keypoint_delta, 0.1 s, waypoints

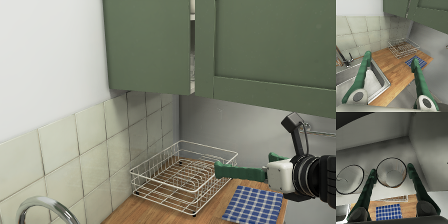R 153 168 1395, -68 65 34, 45 0 89, 95. L 161 307 631, -39 30 87, 92 5 40, 124. Camera 742, -1 28 96, 100 2 0

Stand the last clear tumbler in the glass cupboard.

R511499495502500499500499500 L500500500
